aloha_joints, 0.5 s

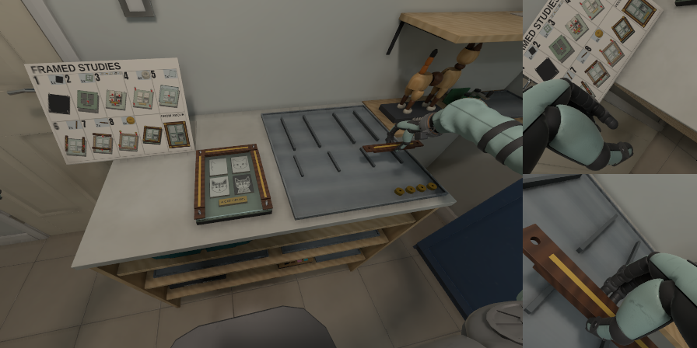R joints 36 83 -30 74 103 -57 13, 539 -555 82, 0 0 -100, 100 -1 0, 23, tips 13 22 104, 19 57 106, 5 57 105. L joints 22 122 -31 112 129 -34 2, 436 442 177, 0 0 -100, -97 25 0, 11, tips 13 -23 104, 13 -56 105, 6 -36 62. Torso joints 242. Base. Head -12 42. Camera 139 -17 514, 63 -15 -76, -20 -98 3
[0.388, 2.122, -0.541, 1.955, 2.251, -0.599, 0.030, 0.13, 0.013, -0.023, 0.104, 0.013, -0.056, 0.105, 0.006, -0.036, 0.062, 0.620, 1.447, -0.521, 1.287, 1.803, -0.994, 0.223, 0.28, 0.013, 0.022, 0.104, 0.019, 0.057, 0.106, 0.005, 0.057, 0.105, 0.242, 0.000, 0.000, 0.000, -0.201, 0.742]

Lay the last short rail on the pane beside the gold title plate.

[0.387, 2.121, -0.540, 1.955, 2.250, -0.600, 0.031, 0.13, 0.013, -0.023, 0.104, 0.013, -0.056, 0.105, 0.006, -0.036, 0.062, 0.599, 1.551, -0.561, 1.672, 1.601, -0.986, 0.658, 0.10, 0.015, 0.042, 0.098, 0.018, 0.045, 0.103, 0.005, 0.048, 0.102, 0.242, 0.000, 0.000, 0.000, -0.201, 0.741]
